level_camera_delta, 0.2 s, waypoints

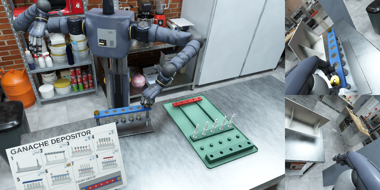R -527 512 1083, 0 100 0, -18 0 -98, 96, tips 15 -12 123, 21 106 124, 4 106 125, -13 107 122, -28 104 102. L 50 743 896, 0 100 -1, 88 1 48, 20, tips 14 -29 124, 24 -65 125, 6 -62 124, -10 -43 56, -22 -41 51. Base. Camera 914, 1 60 80, 100 -2 0

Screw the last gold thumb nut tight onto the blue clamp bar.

R499500500t500500500r500500500 L498500502501502500485t499475491i498515495m500506497r499500499l501501501 B500500500
